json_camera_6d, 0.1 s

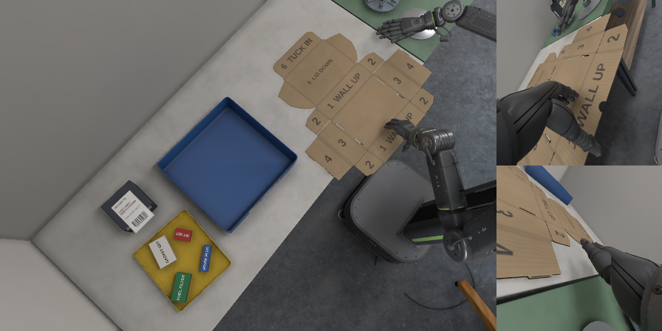R 562 -475 1318, -29 27 92, -96 -5 -28, 25, tips 47 87 63, 23 120 81, 4 129 86, -15 122 82, -34 103 71. L 520 -97 1193, -6 35 93, 28 90 -32, 81, tips 12 10 103, 17 -89 104, 4 -89 105, -10 -90 102, -23 -85 87. Base. Camera 1986, 1 -26 -96
{"right": {"position": [0.562, -0.475, 1.318], "rotation": [0.033, 0.961, -0.274, -0.957, -0.048, -0.284], "gripper": 0.025, "thumb": [0.047, 0.087, 0.063], "index": [0.023, 0.120, 0.081], "middle": [0.004, 0.129, 0.086], "ring": [-0.015, 0.122, 0.082], "little": [-0.034, 0.103, 0.071]}, "left": {"position": [0.520, -0.097, 1.193], "rotation": [0.957, -0.246, 0.154, 0.284, 0.904, -0.320], "gripper": 0.081, "thumb": [0.012, 0.010, 0.103], "index": [0.017, -0.089, 0.104], "middle": [0.004, -0.089, 0.105], "ring": [-0.010, -0.090, 0.102], "little": [-0.023, -0.085, 0.087]}, "base": [0.000, 0.000, 0.000]}

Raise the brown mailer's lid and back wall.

{"right": {"position": [0.526, -0.479, 1.346], "rotation": [0.043, 0.963, -0.266, -0.950, -0.044, -0.310], "gripper": 0.024, "thumb": [0.046, 0.086, 0.064], "index": [0.023, 0.120, 0.082], "middle": [0.004, 0.128, 0.086], "ring": [-0.015, 0.121, 0.082], "little": [-0.034, 0.103, 0.071]}, "left": {"position": [0.519, -0.092, 1.209], "rotation": [0.955, -0.252, 0.155, 0.290, 0.902, -0.320], "gripper": 0.081, "thumb": [0.012, 0.010, 0.103], "index": [0.017, -0.089, 0.105], "middle": [0.004, -0.089, 0.106], "ring": [-0.010, -0.090, 0.102], "little": [-0.023, -0.088, 0.085]}, "base": [0.000, 0.000, 0.000]}
